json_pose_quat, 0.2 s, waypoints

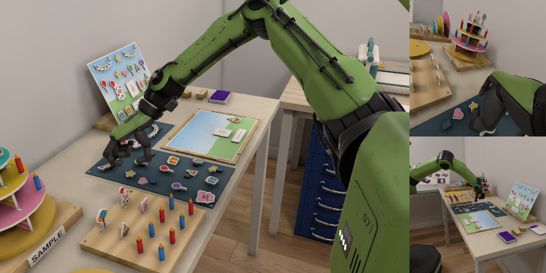R 522 -374 30, -3 25 -97, 95 31 5, 20, tips 17 23 106, 17 71 107, 6 43 74, -10 40 66. Base. Camera 285 302 522, 6 -86 -51, -100 -7 -1
{"arm": {"position": [0.522, -0.374, 0.030], "rotation": [0.085, -0.581, -0.804, -0.094], "gripper": 0.020, "thumb": [0.017, 0.023, 0.106], "index": [0.017, 0.071, 0.107], "middle": [0.006, 0.043, 0.074], "ring": [-0.010, 0.040, 0.066]}, "base": [0.000, 0.000, 0.000]}

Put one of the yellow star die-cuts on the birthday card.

{"arm": {"position": [0.522, -0.374, 0.020], "rotation": [0.083, -0.580, -0.805, -0.095], "gripper": 0.018, "thumb": [0.017, 0.024, 0.106], "index": [0.017, 0.070, 0.107], "middle": [0.006, 0.044, 0.073]}}
